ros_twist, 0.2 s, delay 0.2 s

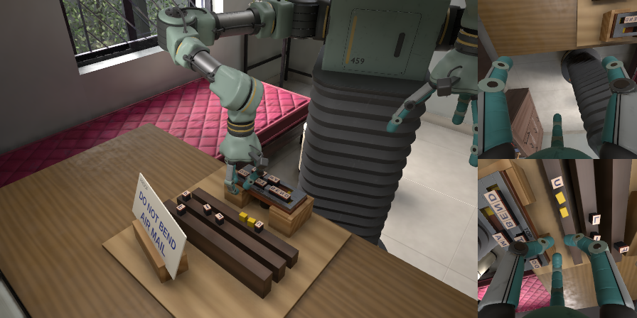R 462 -270 129, 3 0 -100, 31 -95 1, 25, tips 0 -15 147, 18 10 147, -22 12 147. L 462 110 345, 0 0 -100, 0 -100 0, 142, tips 0 82 147, 71 -41 147, -71 -41 147. Base. Camera 1075 -83 659, -78 -24 -58, -30 95 0

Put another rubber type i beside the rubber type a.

right_twist: {linear: {x: 0.062, y: -0.077, z: -0.032}, angular: {x: -0.01, y: 0.06, z: 0.75}}
right_gripper: {position: 0.025}
right_thumb: {thumb_x: 0.000, thumb_y: 0.000, thumb_z: 0.000}
right_index: {index_x: 0.000, index_y: 0.000, index_z: 0.000}
right_middle: {middle_x: 0.000, middle_y: 0.000, middle_z: 0.000}
left_twist: {linear: {x: 0.000, y: 0.000, z: 0.000}, angular: {x: 0.00, y: 0.00, z: 0.00}}
left_gripper: {position: 0.142}
left_thumb: {thumb_x: 0.000, thumb_y: 0.000, thumb_z: 0.000}
left_index: {index_x: 0.000, index_y: 0.000, index_z: 0.000}
left_middle: {middle_x: 0.000, middle_y: 0.000, middle_z: 0.000}
cmd_vel: {linear: {x: 0.000, y: 0.000}, angular: {z: 0.00}}
